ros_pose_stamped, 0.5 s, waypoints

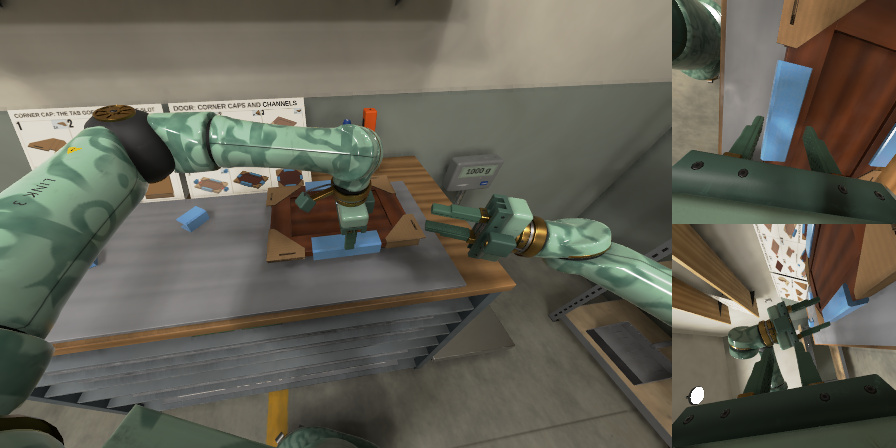R 479 -97 217, 9 100 0, -1 0 -100, 30. L 498 64 124, 13 4 -99, 93 34 14, 56. Base. Head 12 45. Camera 158 17 494, 69 15 -71, 21 -98 0
right_pose: {position: {x: 0.4787, y: -0.0969, z: 0.2170}, orientation: {x: -0.707, y: 0.036, z: -0.031, w: 0.706}}
right_gripper: {position: 0.0302}
left_pose: {position: {x: 0.4981, y: 0.0641, z: 0.1237}, orientation: {x: 0.571, y: 0.818, z: 0.055, w: 0.043}}
left_gripper: {position: 0.0556}
base: {forward: 0.0000, left: 0.0000, turn_left: 0.000}
head: {pan: 0.209, tilt: 0.787}

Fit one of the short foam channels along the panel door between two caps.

right_pose: {position: {x: 0.4788, y: -0.0970, z: 0.2170}, orientation: {x: -0.707, y: 0.036, z: -0.031, w: 0.706}}
left_pose: {position: {x: 0.4896, y: 0.0993, z: 0.1233}, orientation: {x: 0.560, y: 0.826, z: 0.052, w: 0.039}}
left_gripper: {position: 0.0606}
head: {pan: 0.207, tilt: 0.787}
